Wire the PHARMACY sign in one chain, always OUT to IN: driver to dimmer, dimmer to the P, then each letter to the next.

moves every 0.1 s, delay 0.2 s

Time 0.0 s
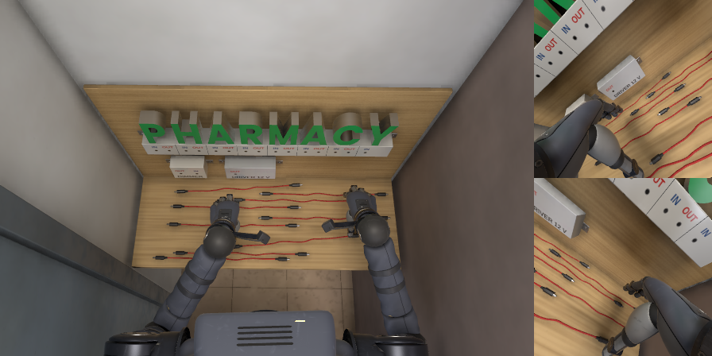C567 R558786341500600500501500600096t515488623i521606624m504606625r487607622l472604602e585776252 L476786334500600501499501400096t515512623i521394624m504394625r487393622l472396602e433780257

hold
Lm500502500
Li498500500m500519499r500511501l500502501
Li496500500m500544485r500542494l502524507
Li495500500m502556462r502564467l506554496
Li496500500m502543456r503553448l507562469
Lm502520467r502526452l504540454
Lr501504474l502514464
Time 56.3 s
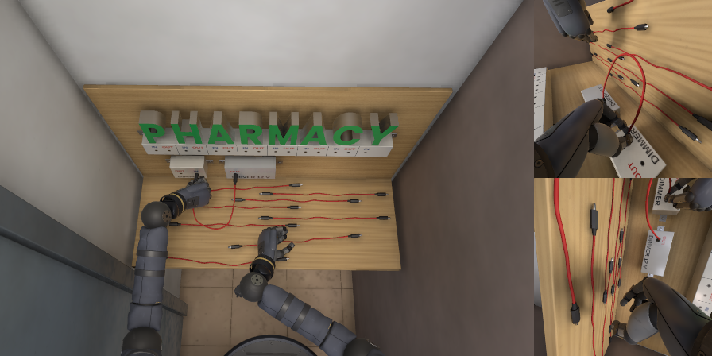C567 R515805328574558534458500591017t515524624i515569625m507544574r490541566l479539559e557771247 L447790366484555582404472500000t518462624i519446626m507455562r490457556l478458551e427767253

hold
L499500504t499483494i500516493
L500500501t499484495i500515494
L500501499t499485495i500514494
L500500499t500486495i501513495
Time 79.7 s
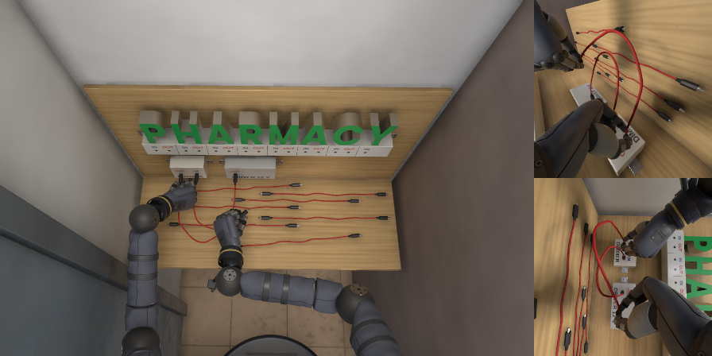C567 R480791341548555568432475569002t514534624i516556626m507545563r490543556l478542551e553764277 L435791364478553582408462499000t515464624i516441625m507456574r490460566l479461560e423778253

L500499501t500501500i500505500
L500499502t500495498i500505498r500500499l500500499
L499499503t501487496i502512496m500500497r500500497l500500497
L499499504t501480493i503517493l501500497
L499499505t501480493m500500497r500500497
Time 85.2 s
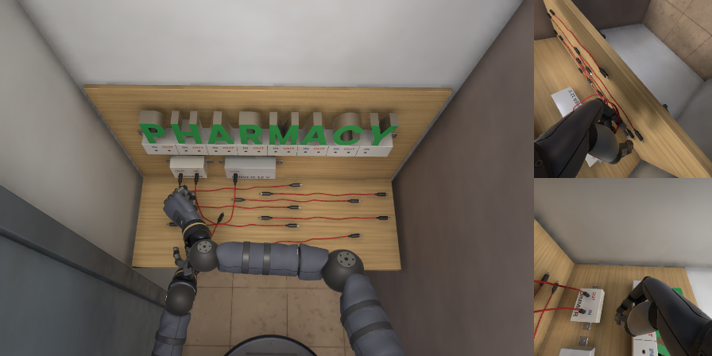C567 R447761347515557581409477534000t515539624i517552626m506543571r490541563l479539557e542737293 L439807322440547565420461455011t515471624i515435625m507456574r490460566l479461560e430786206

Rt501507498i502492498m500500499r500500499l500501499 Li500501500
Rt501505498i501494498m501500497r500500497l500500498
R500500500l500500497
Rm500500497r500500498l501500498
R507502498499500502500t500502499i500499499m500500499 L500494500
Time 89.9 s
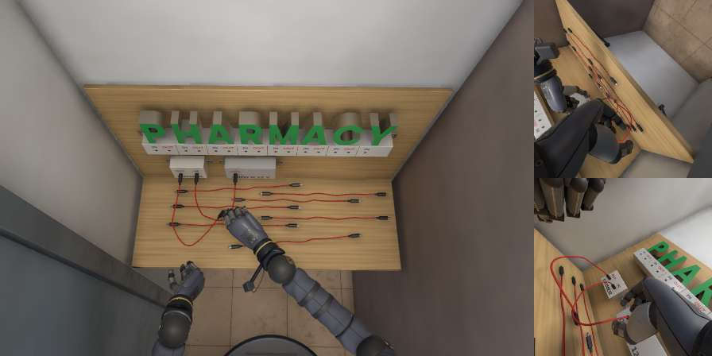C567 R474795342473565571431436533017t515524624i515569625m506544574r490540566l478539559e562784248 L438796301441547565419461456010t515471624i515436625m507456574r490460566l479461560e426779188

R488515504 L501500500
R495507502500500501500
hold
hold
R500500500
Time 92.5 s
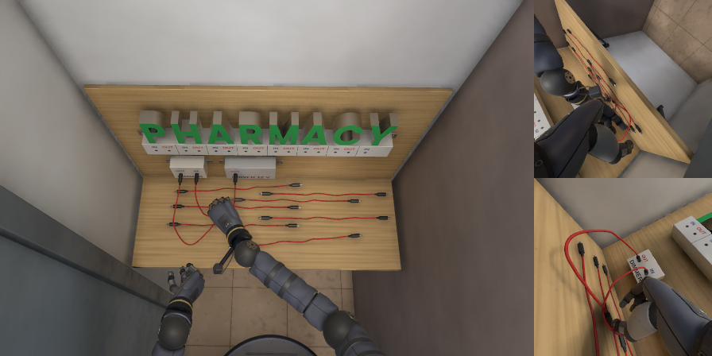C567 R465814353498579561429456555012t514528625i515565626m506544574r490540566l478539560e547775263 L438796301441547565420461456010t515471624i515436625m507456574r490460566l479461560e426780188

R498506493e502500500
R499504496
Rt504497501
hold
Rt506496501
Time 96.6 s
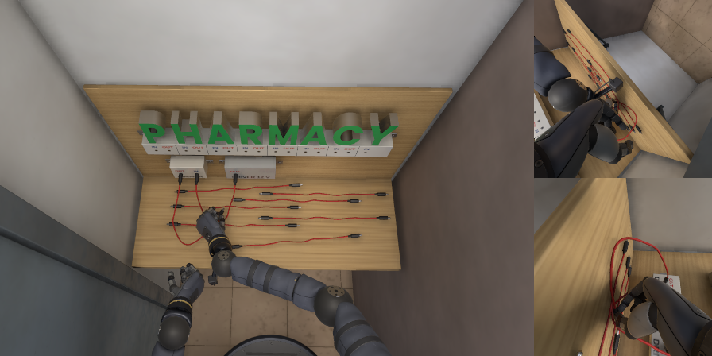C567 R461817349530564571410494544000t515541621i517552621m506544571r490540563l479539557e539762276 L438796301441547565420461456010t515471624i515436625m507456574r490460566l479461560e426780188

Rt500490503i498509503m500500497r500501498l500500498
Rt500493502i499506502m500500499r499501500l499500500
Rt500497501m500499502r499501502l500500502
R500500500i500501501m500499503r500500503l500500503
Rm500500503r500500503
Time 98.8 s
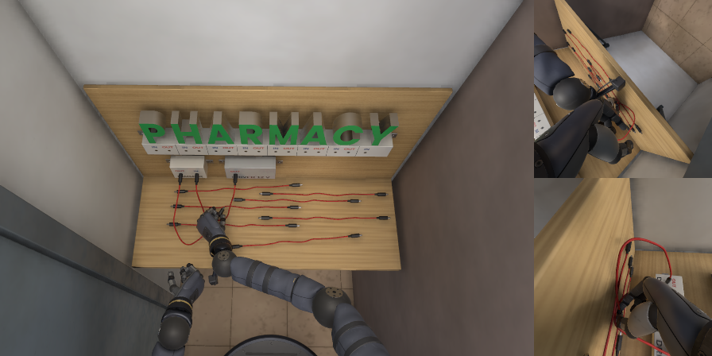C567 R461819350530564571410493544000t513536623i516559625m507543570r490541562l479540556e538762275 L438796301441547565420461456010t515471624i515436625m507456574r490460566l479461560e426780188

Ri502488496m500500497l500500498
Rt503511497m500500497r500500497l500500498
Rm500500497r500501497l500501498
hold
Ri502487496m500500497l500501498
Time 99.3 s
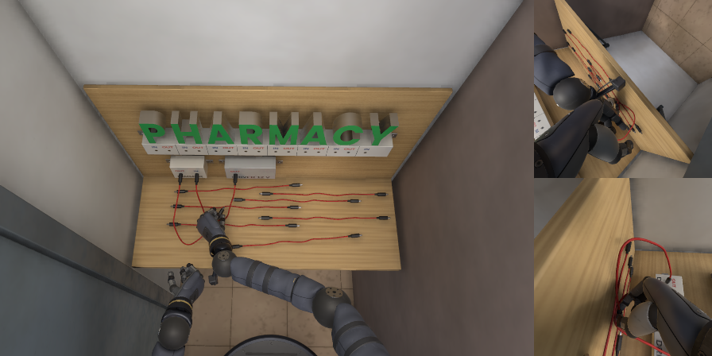C567 R461819350530564571410493544000t513537624i516558625m507544566r490541558l479540553e538762275 L438796301441547565420461456010t515471624i515436625m507456574r490460566l479461560e426780188

hold
Rm500501498r500501499l500501499
hold
hold
R501493500t503514495i503484494r499501499 L494508504501498498500
R501482500500499500500t503517494i503482493 L488516506502496495500
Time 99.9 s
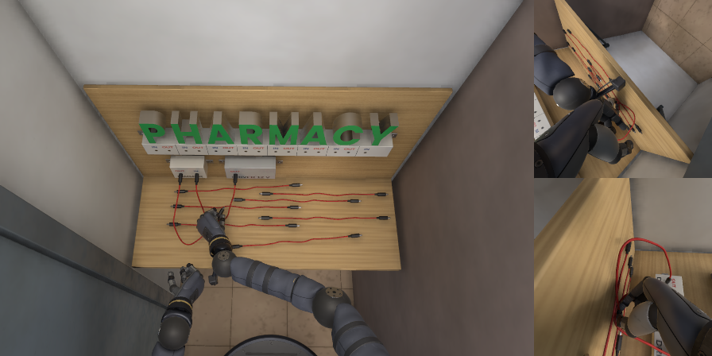C567 R461819349530564571410493544000t513536624i516558626m507545563r490542556l478542551e538762275 L438796301441547565420461456010t515471624i515436625m507456574r490460566l479461560e426780188

R500468501501498502500t503515495i503484494 L486518500503493491500
R501459501501497504500t502509497i501490496l500500499 L486516493504491489500
R500454500501495505500t502508498i501492497e524484520 L485511496504490489500e512497487
R500454499502494506500e523477523 L484505505504490491500
R497455498502494506500i502491497e519480518 L485501514502493494500
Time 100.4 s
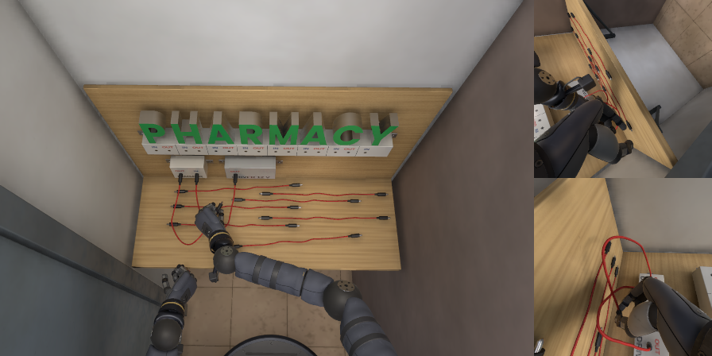C567 R461802349523565573409488539000t514536624i516558625m507545563r490543556l478542551e548759281 L430804301440553560421476443010t515471624i515436625m507456574r490460566l479461560e429778183

R495456498501495506500t502511496i502489496e515485513 L488501517501496496500
R493455497501494507500t502510497i502491497e512487511 L493500511
R492454496502494507500t502509498i501492498e511486509
R491455495502494507500t502508498e507486509
R488457497502494507500e503486508
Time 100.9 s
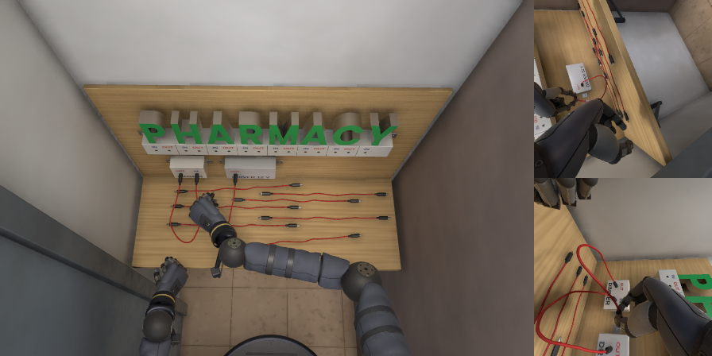C567 R458777348507564577407476528001t514536624i517558625m507545563r490543556l478542550e556750289 L425805307440556557424483437010t515471624i515436625m507456574r490460566l479461560e429780188

R482460500502493508500e497487507
R475463502502493508500e491484507
R470469503502493508500e486475511
R466472505503493508500e482466513
R464476507502493508500e477467510 L500500500
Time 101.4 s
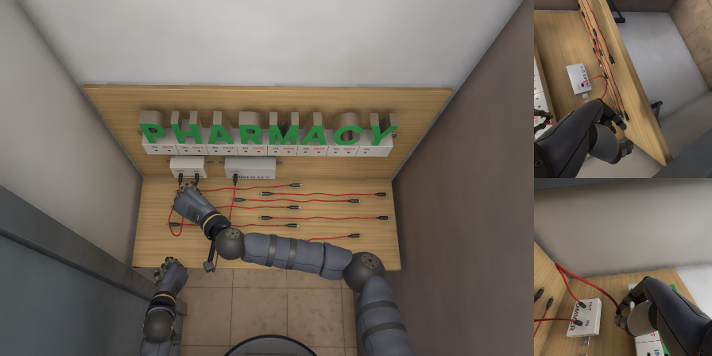C567 R446756348488561579409462516001t514536624i516558626m507545563r490543556l478542550e553740294 L425805306440556557424483437010t515471624i515436625m507456574r490460566l479461560e429780187

R464480510502493507500t502509497i501490496l501500501e474476504
R470486517502494506500t502511497i502488496
R478492525501496505500t502513496i502487495
R489497525t502515495i502486495
R497500520t502517494i502484494
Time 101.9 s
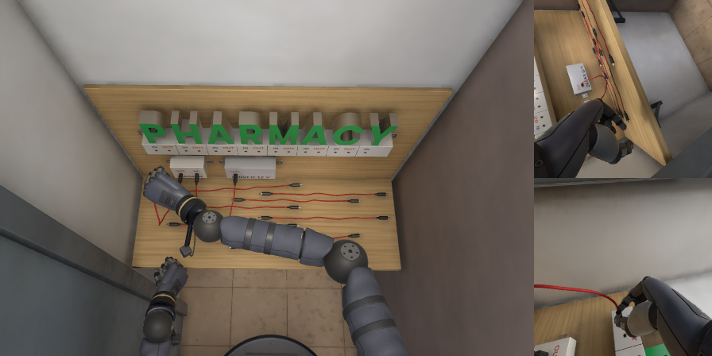C567 R428747356472556578413451505000t514536624i517557625m507545563r490543556l478542551e540729295 L425805306440556557424483437010t515471624i515436625m507456574r490460566l479461560e429780188

R501501511t502515495i502486495
Rt502509497i501491497m500501500
Rt502508497i501492497
hold
Rt503510497i502490497
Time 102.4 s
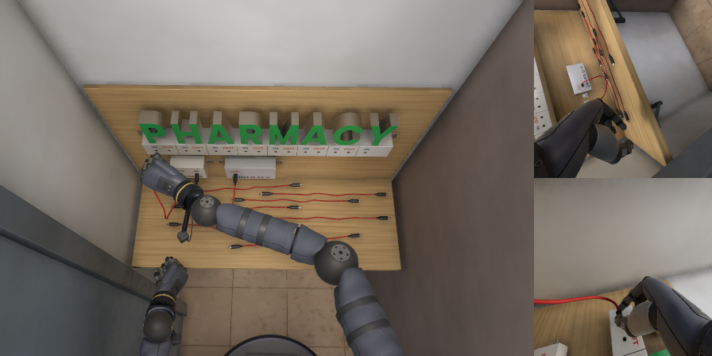C567 R427747361472555578413450504001t514535624i516557625m507545563r490543556l478542551e537728295 L425805307440556557424483437010t515471624i515436625m507456574r490460566l479461560e429780188

R500500502499500500500t503511497
R500499504498500500500i502489496
R500498504498500500500t502511497
R500498503498500500500
R500499504
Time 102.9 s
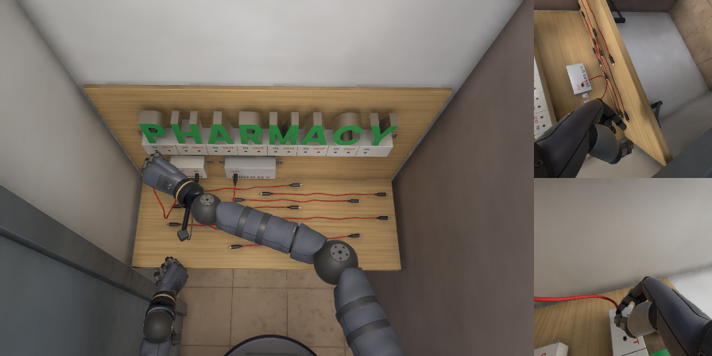C567 R428747363472557577413450505001t514535624i516557625m507545563r490543556l478542551e536726295 L425805307440556557424483437010t515471624i515436625m507456574r490460566l479461560e429780188

R501501505
R501501506t502513496
R502501507t502516495i502487495
Rt502518494i502485494
Rt502520493i503482493
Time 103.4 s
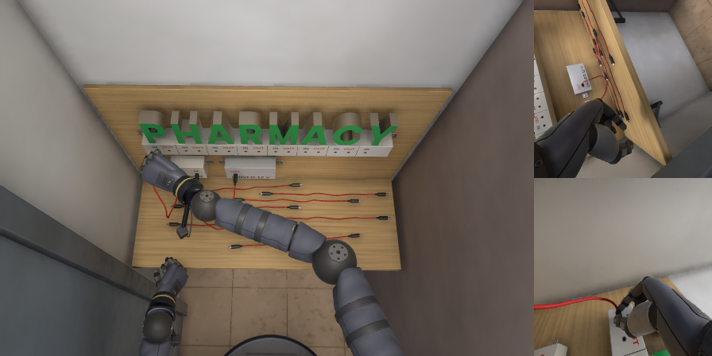C567 R427746364471558576413450505001t515535624i516557625m507545563r490543556l478542551e535725295 L425804306440556557424483437010t515471624i515436625m507456574r490460566l479461560e429780188

R502502505t502522491i504480491
Rt502524490i504478490
hold
hold
R502501503
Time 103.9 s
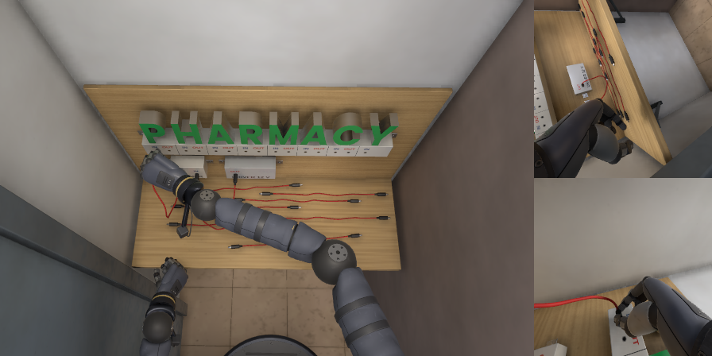C567 R427746364471558576413450505000t515536624i516557625m507545563r490543556l478542551e535725295 L425804306440556557424483437010t515471624i515436625m507456574r490460566l479461560e429780188

R502501500
R501500498
R500500495
R499499494t502517494i502484493
R499499493t503514496i501486495
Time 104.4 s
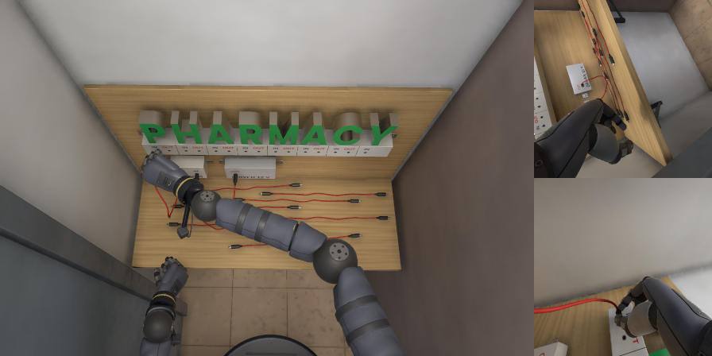C567 R428747363472558576413450506000t513536624i517557625m507545563r490543556l478542551e536725295 L425805307440556557424483437010t515471624i515436625m507456574r490460566l479461560e429780188

Rt505516494i503484493
Rt504511497i502490497l500500499
hold
hold
hold
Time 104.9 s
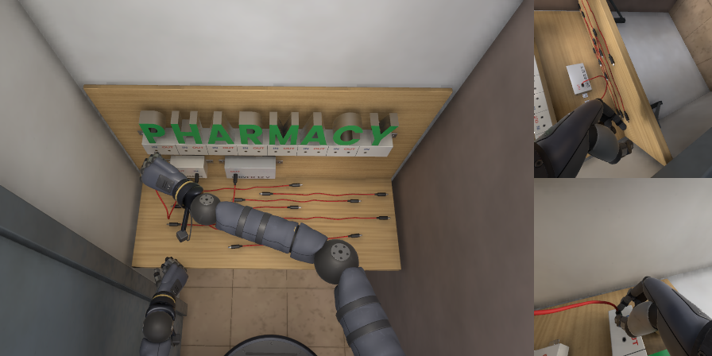C567 R427746362472558576413450506001t514536624i517557626m507545563r490543556l478542550e537726295 L425805306440556557424483437010t515471624i515436625m507456574r490460566l479461560e429780188

hold
R500499501499500500500
R499499503497501500500
R499499504497501500500
R500499504498501500500
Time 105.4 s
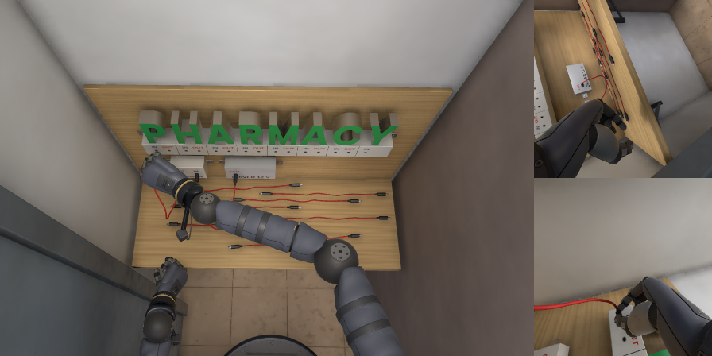C567 R427746362472560575413450507001t514536624i517557626m507545563r490543556l478542550e536724295 L425805306440556557424483437010t515471624i515436625m507456574r490460566l479461560e429780188

R501499504
R501500505499500500500
R502501506t502512496i501488495l500500501
R502501507t502514495i502485494
Rt502517494i502483493
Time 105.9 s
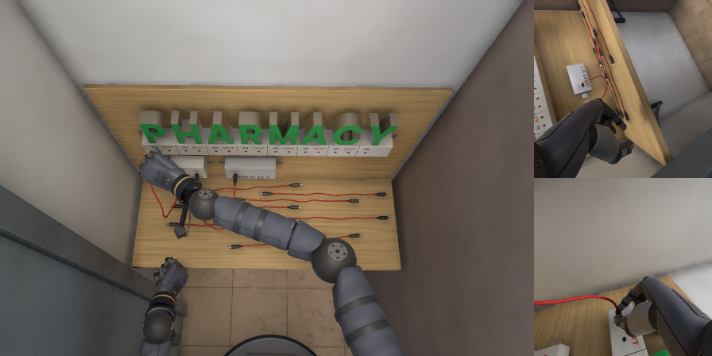C567 R427746363472561574414451509001t515536624i516557626m507545563r490543556l478542550e535722295 L425804306440556557424483437010t515471624i515436625m507456574r490460566l479461560e429780188

Rt502519493i503482493l501500500
Rt502522491i504480491
Rt502524490i504477490
hold
R502501503
R501501500i503477489
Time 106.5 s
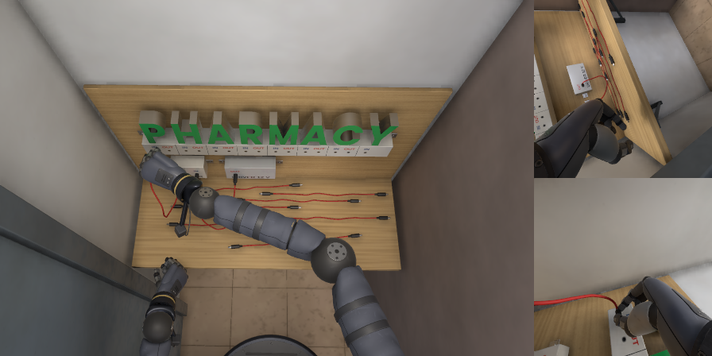C567 R427746364472561574414451509000t516536624i517557625m507545563r489543556l478542551e535722295 L425804306440556557424483437010t515471624i515436625m507456574r490460566l479461560e429780188

R501501498
R500500495
R499499494t502516494i502483493
R499499494t504514496i502486495
R500499496t503510497i501490496
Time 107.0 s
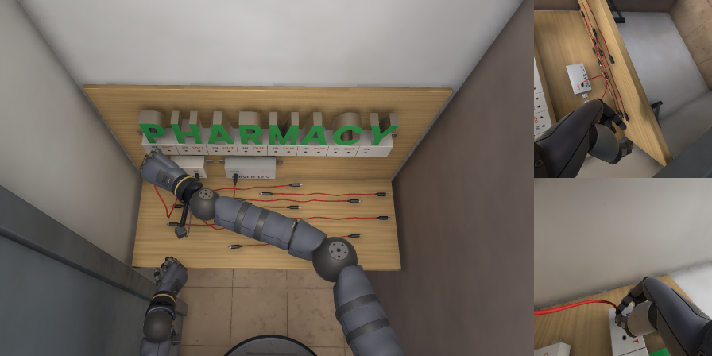C567 R427746363473562574414451509000t513536624i516556625m507545563r489543556l478542551e536723295 L426805307440556557424483437010t515471624i515436625m507456574r490460566l479461560e429780188

hold
hold
hold
R500500501499500500500
R500499503
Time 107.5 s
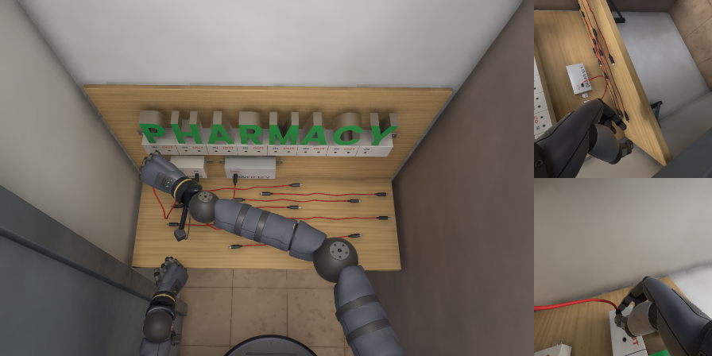C567 R427746362473561574414451509000t514536624i516557625m507545563r489543556l478542551e536723295 L425805307440556557424483437010t515471624i515436625m507456574r490460566l479461560e429780188

R500499503499501500500
R501499503498501500500
R501499504
R501500506
R502501506
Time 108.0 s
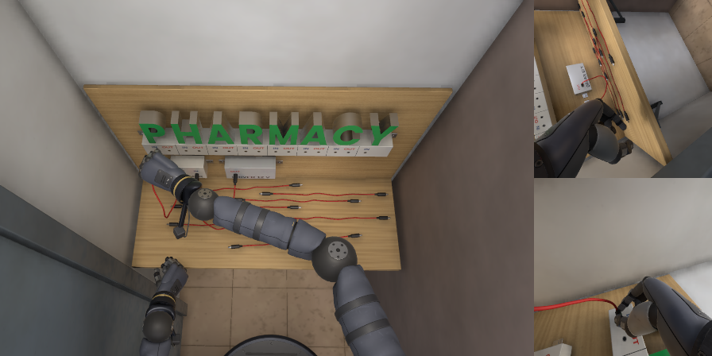C567 R427746363473563573414451511000t514536624i516557625m507545563r489543556l478542551e535722295 L425805306440556557424483437010t515471624i515436625m507456574r490460566l479461560e429780188

R502501506t502513496i502488496
R502501506t502516494i503485494
Rt501518493i503483493
Rt501520492i503481492
Rt501522491i504479490
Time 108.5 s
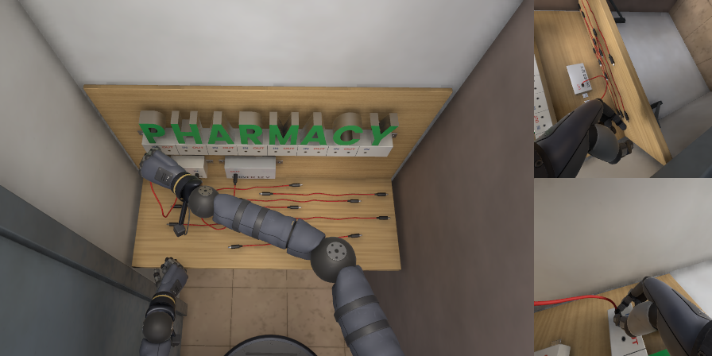C567 R427746364473563572414451511000t516536624i517557625m507546563r489543556l478542551e534721295 L425804306440556557424483437010t515471624i515436625m507456574r490460566l479461560e429780187

Rt501523491i504478490
hold
R502501502
R501501500
R500501497
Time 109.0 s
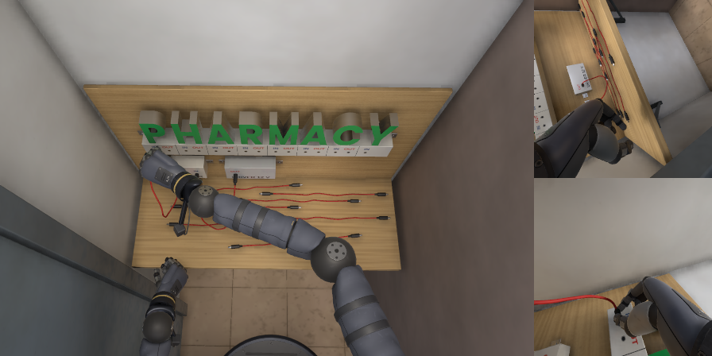C567 R427745364473563573414451511000t516537624i517556625m507545563r489543556l478542551e535721295 L425804306440556557424483437010t515471624i515436625m507456574r490460566l479461560e429780188

R500500495
R499499494t501515495i501484494
R499498494t503513496i501486495
R499499496t503509497i501490496
Rt503510497
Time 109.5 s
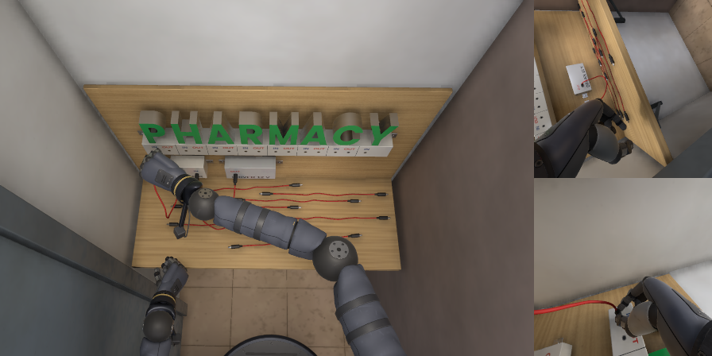C567 R427746362473563573414451511000t513537624i516556625m507545563r489543556l478542551e536722296 L426805307440556557424483437010t515471624i515436625m507456574r490460566l479461560e429780188

R500500500
hold
hold
R501500502499500500500
R501501504t503510497i501491497
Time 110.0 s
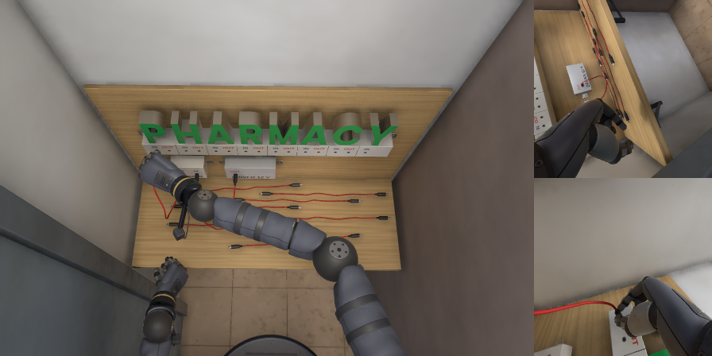C567 R427746362473563573414451511000t514536624i517557625m507546563r489543556l478542551e536722296 L425805307440556557424483437010t515471624i515436625m507456574r490460566l479461560e429780188

R501502504499501500500
R501502503498501500500
R501501504t502509497
R501500506
R502501506t502510497i501490497
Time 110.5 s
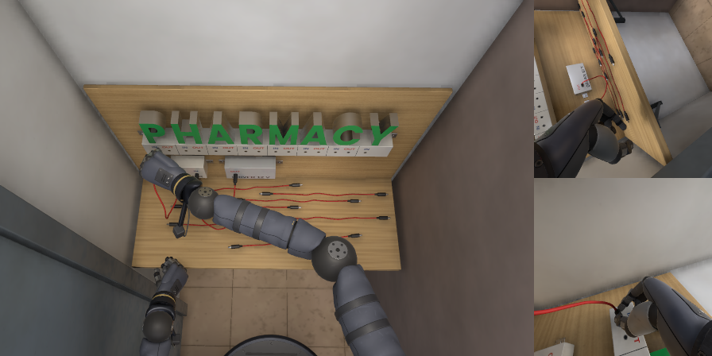C567 R427746363474565571414451513000t515536624i517557625m507546563r489543556l478542551e535721295 L425805306440556557424483437010t515471624i515436625m507456574r490460566l479461560e429780188

R502501507t502513496i502488496
Rt502515495i502486495
Rt501515494i502486494
Rt500510496i501491496
Rt499499502i499501502m499498512r501497510l501497509
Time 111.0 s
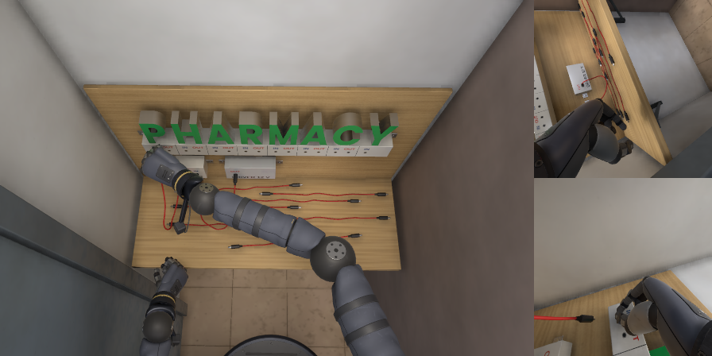C567 R428746366474565571414451513000t516542623i517552624m507545563r489543556l478542551e534720295 L425805307440556557424483437010t515471624i515436625m507456574r490460566l479461560e429780188

hold
Rt500501501i500499501
Ri501496499
Rt501511496i502488496m500500498r500501499l500501499
Rt502519493i503481492m500500497r500500497l501500497
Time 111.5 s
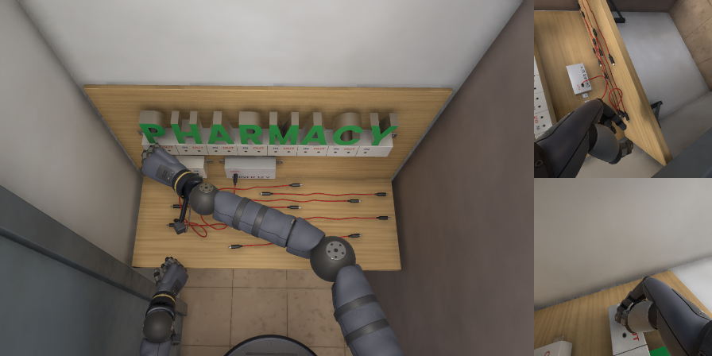C567 R428746366474565571414451513000t515540625i516553626m506543574r490540566l479539560e534720295 L425805307440556557424483437010t515471624i515436625m507456574r490460566l479461560e429780188

Rt501513495i502487495l501500497
Rt501504499i500496499m500500497r500500497l501501497
R502501500t501502499i500497499m500500497l500500498
R509505498500503499500t501498500i500502500m500500499r499500499l501500500
R519509495499506498500t500489500i499511501m500500503r500500502l500500502
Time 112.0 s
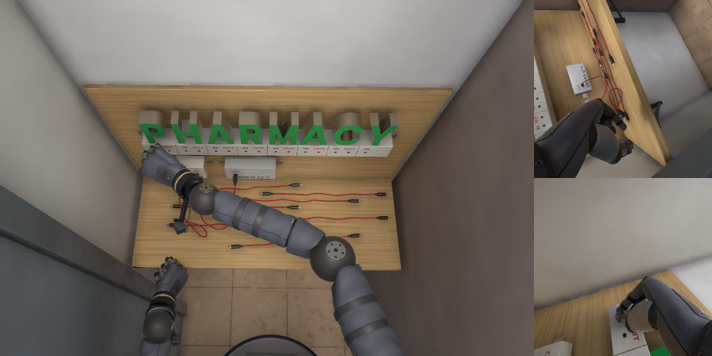C567 R428747365474565571414451513000t514541624i517552626m506543570r491540562l479540556e534720295 L425805307440556557424483437010t515471624i515436625m507456574r490460566l479461560e429780188

R531514493499509497500t500485500i497522502m500500505l500500502
R539519491499511496500t500486500i498519500r500500502
R543522490498512495500r500500502l500500502e532516502
R544522489498513495500t500497500i500504497e530513501
R545523489498514495500r500500502e528514499
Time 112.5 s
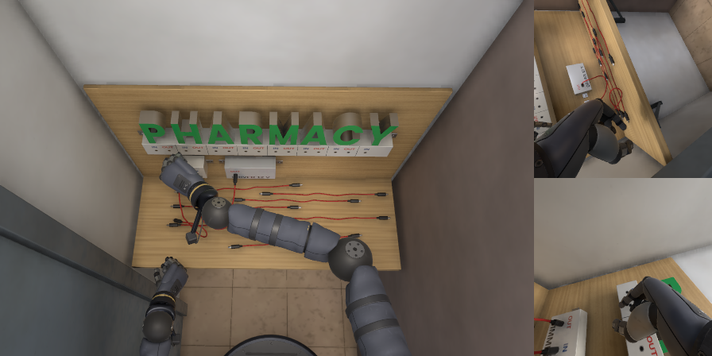C567 R445755362490568573414457529016t515525625i516567627m506544574r490540564l479539558e548729297 L426805307440556557424483437010t515471624i515436625m507456574r490460566l479461560e429780188

R545524489498514494500e526514497 L500500500500500499500
R545524489498514494500e524513496 L501499503500498496500
R545524489498514495500e523512495 L501499506500495492500
R545524490498514494500 L502499509500494487500e499504511
R545524490497513494500 L502500511500493484500e492503513
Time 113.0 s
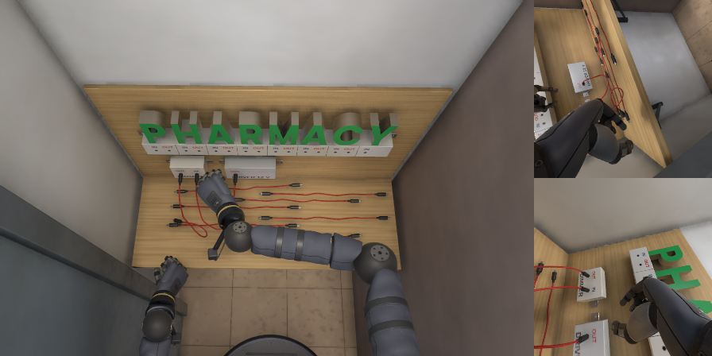C567 R471767355515570570421466551017t515524625i516569625m506544574r490540566l479539559e563737295 L426804308441559555426488434010t515471624i515436625m507456574r490460566l479461560e430781189

R545524490497513494500 L500500512500492484500e497505514
R544524490498514495500 L501499511500492484500e504506513
R540521491499512495500 L502499510500493486500e500504511
R533517493498510496500 L501499508500494488500e493501509
R524512495499508497500 L500500506500495491500e494500506
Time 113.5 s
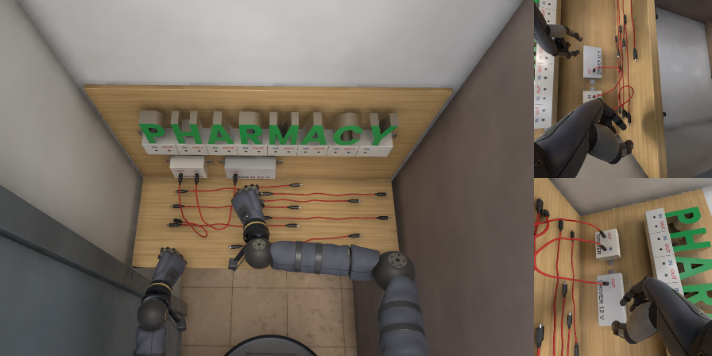C567 R495780350537570561433475570017t515524625i516569625m506544574r490540566l479539559e574743291 L427805313454575548435508425010t515471624i515436625m507456574r490460566l479461560e429783196

R515509496499505498500 L500500504500497494500e499501504
R508504498
R503501500500501499500
R500500500 L500499500
hold
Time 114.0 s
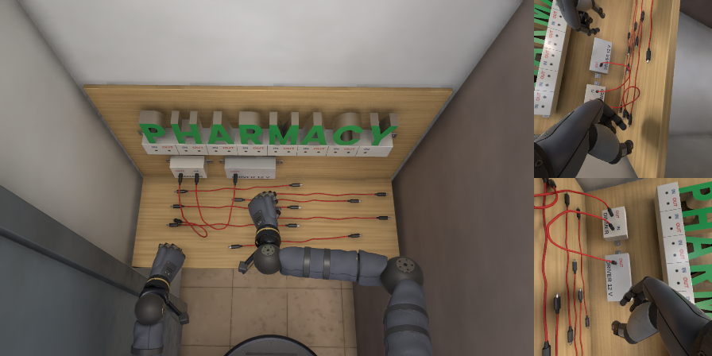C567 R504784348544569557438478575017t515524625i516569625m506544574r490540566l479539559e577744290 L427805315459579546439514422010t515471624i515436625m507456574r490460566l479461560e428784198

hold
hold
Re500509495
Re499524486
R500500500e497534479
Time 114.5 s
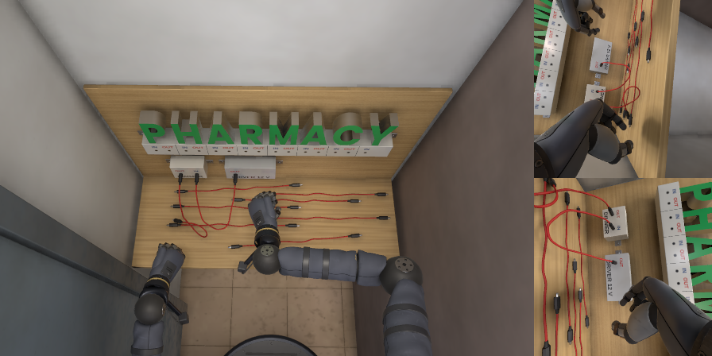C567 R503784348545569557438478575017t515524625i516569625m506544574r490540566l479539559e576746289 L427805315459579546439514422010t515471624i515436625m507456574r490460566l479461560e428784198

Re494536475
Re491535474
Re488534472
Re485532471
Re482529470 L500500500
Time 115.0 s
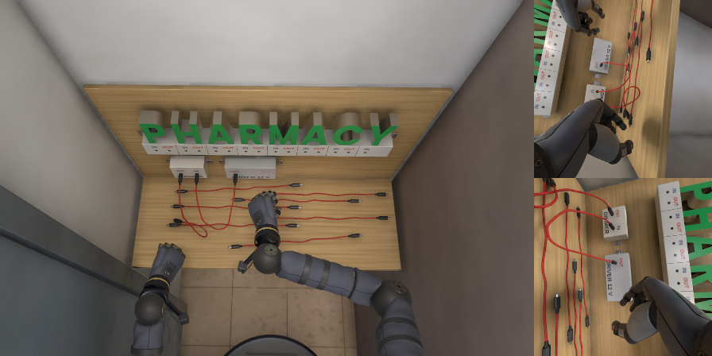C567 R503784348544570557438478576017t515524625i516569625m506544574r490540566l479539559e572764276 L427805315459579546439514422010t515471624i515436625m507456574r490460566l479461560e428784198

Re478527469
Re475524469
Re473521469
Re479514477
hold
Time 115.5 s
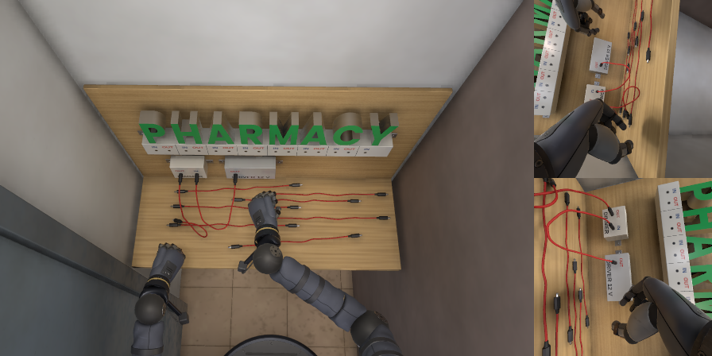C567 R503784348544569557438478575017t515524625i516569625m506544574r490540566l479539559e560778260 L427805315459579546439514422010t515471624i515436625m507456574r490460566l479461560e428784198

hold
hold
R507504498499502499500 L501500502500498497500
R515508497499504499500 L500500503500497494500
R523512495499506498500 L500500505500496492500
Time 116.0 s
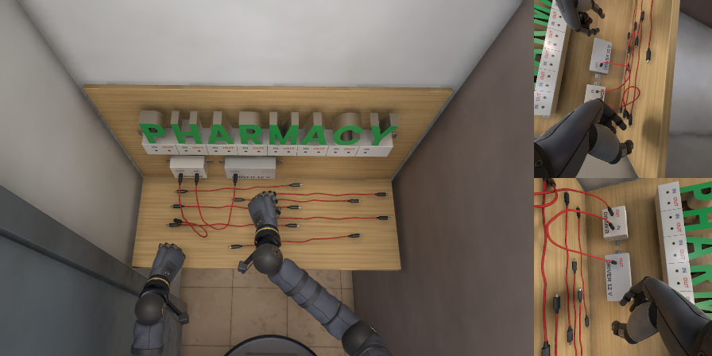C567 R504784348546569556439479576017t515524625i516569625m506544574r490540566l479539559e558780257 L427805316460580545440515421010t515471624i515436625m507456574r490460566l479461560e428784199

R529514494499508497500 L501499507500495490500
R536518493499511496500 L502499509500494487500e501502509
R543522491498513495500 L502500511500493485500e495500509
R545524490498513495500 L501500512500492484500e498501510
R545524491498513495500 L501500511500492483500e499502509
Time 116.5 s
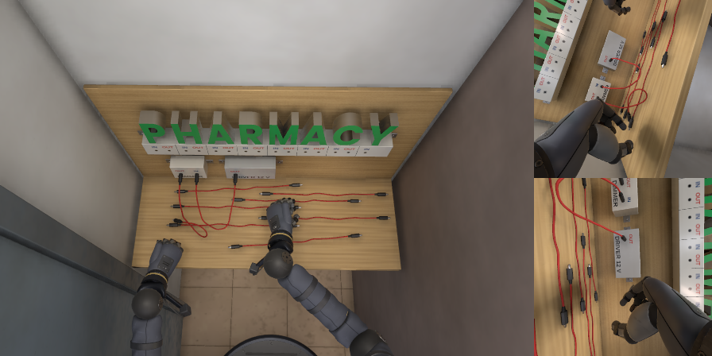C567 R522793344558567545452484586017t515524625i516569625m506544574r490540566l479539559e565783250 L428805320473587542453526416010t515471624i515436625m507456574r490460566l479461560e428785203

R546524491498514495500 L501500511500492483500e497501508
R545523490498514494500 L501500511501492484500e501502509
R546523490498514494500 L500500511500491484500e506503509
R544523491498513495500 L501501512500492484500e503503510
R541521492499512495500 L501503518500492484500e498502515
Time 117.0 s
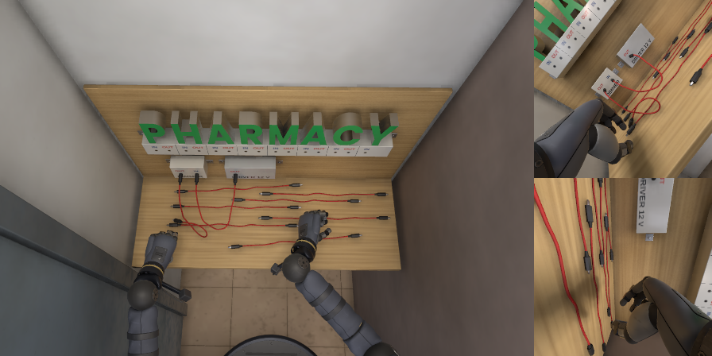C567 R547806338574562526474491596017t515524625i516569625m506544574r490540566l479539559e572784243 L429806326496592540477538410010t515471624i515436625m507456574r490460566l479461560e429786208

R535519493499510496500 L501506525500493486500
R526513495499508497500 L500508531500496492500
R517509497499505498500 L501510533
R508505498 L501508527
L500505518500500500500
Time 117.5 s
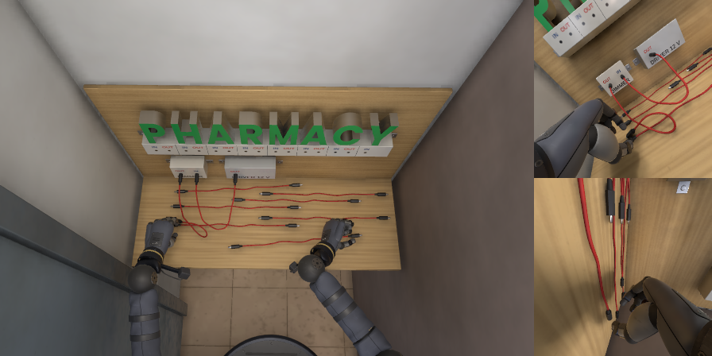C567 R565814334581558512490494599017t515524625i516569625m506544574r490540566l479539559e576785240 L430809340510591540493540409010t515471624i515436625m507456574r490460566l479461560e429787221

L500502508
R500499500
hold
R500500500500501500500 L500500500
hold
R500500500
